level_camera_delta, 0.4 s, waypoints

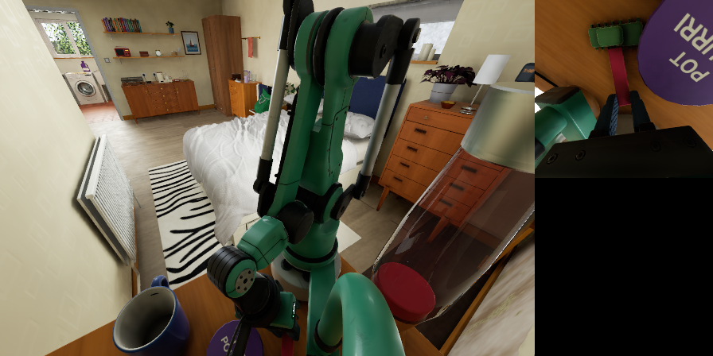R 29 362 113, 37 93 0, -90 36 25, 17. Camera 405, 0 56 83, 100 0 0

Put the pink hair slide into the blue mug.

R500496501500500500483
